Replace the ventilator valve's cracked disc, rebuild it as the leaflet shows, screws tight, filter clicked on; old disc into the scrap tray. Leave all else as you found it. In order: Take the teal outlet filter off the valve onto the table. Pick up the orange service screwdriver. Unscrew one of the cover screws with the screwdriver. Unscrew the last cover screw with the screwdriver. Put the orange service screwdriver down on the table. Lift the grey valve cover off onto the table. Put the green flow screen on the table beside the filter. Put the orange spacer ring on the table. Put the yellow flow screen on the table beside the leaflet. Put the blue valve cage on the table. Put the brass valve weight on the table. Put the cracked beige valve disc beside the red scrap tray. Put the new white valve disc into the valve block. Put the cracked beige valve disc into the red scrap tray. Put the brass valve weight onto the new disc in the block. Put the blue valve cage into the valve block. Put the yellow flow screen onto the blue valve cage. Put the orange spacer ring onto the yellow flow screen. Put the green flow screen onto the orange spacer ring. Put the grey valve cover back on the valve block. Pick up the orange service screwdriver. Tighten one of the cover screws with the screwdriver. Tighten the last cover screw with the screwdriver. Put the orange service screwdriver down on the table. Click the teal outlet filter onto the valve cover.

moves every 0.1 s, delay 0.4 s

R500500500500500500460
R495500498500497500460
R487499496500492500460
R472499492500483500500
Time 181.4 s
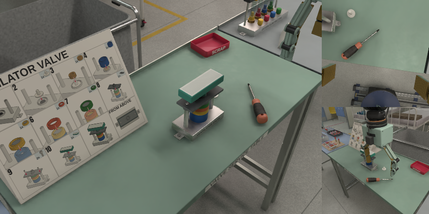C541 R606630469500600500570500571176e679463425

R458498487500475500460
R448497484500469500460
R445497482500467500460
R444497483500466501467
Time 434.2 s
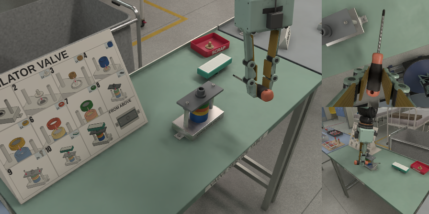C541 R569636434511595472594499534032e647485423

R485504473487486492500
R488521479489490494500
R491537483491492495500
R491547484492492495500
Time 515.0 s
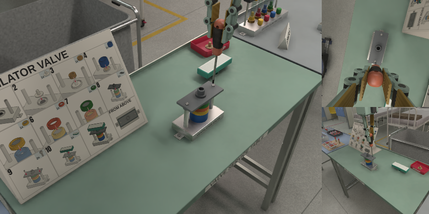C541 R542609456500600500415500552031e647484418

R500500500500457500500
R500500500500458500500
R500503500500471500500
R500507500
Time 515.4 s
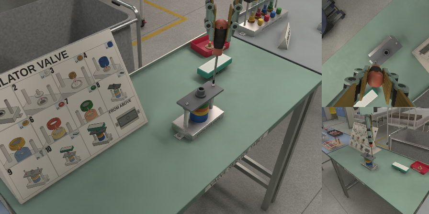C541 R543609456500600500400500493031e647484418

R500507500500511500500
R500503500500531500500
R500503500500541500500
R500503500500544500500
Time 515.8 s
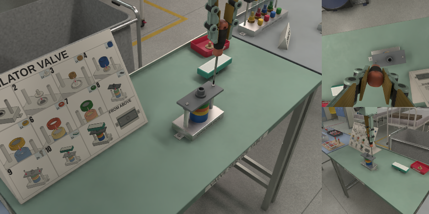C541 R543611456500600500412500453031e646484418

R500503500500544500500
R500503500500544500500
R500503500500544500500
R500503499500544500500
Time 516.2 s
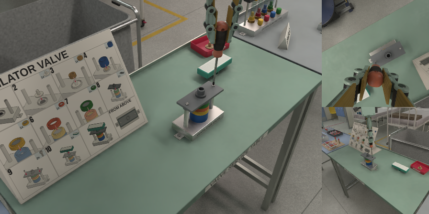C541 R543611455500600500400500501031e646484418

R500503499501544500500
R499503500500545500500
R499503500500544500500
R500503501500544500500
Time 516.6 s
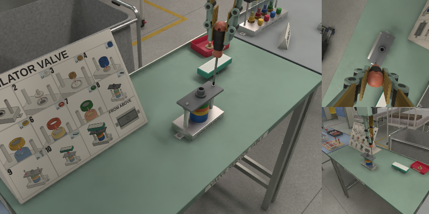C541 R543611455500600500419500559031e647484418

R500503500500544500500
R500503500500544500500
R499503500500544500500
R499503500500545499500
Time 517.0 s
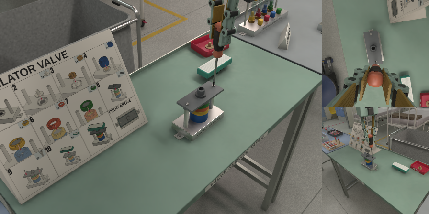C541 R543611455500600500469500595031e647484418

R499503500500545500500
R500503500500544500500
R500503500500544500500
R499503500500544499500
